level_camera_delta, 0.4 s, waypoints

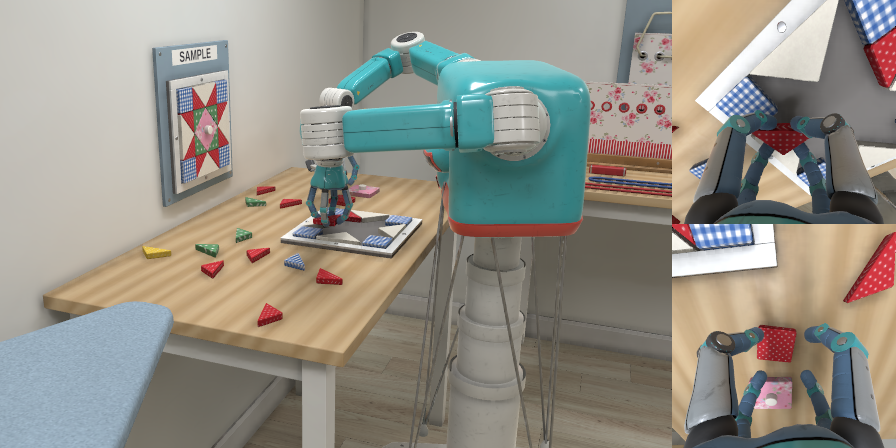R 6 477 1840, 1 100 0, -33 0 94, 61, tips 0 -37 123, 38 0 123, 0 37 123, -38 0 123. L -11 486 1545, 0 100 0, 25 0 97, 29, tips 0 19 121, 20 0 122, 0 -23 123, -23 0 122. Base. Camera 535, 0 31 95, 100 -1 0

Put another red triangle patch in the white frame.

R500500500500500500499t500500500i500500500m500500500r501500500 L512504525501514500485t500483490i474497484m497533478r534498477 B500500500
